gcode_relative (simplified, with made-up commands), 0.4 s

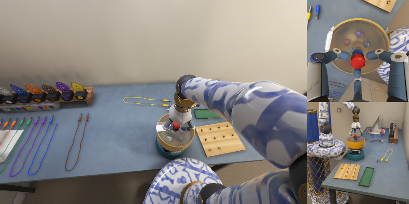R 306 164 221, -1 0 -100, -95 -30 1, 44, tips 0 -30 133, 26 15 133, -26 15 133. Base. Head 19 52. Camera 11 175 753, 58 20 -79, 32 -95 0

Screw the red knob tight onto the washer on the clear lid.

G91 G1 X-0.3 Y-0.6 Z0.7 A0.0 B0.0 C0.0 S29.4
M100 (thumb) 0.0 2.8 0.0
M100 (index) -6.3 -3.7 0.0
M100 (middle) 6.3 -3.5 0.0
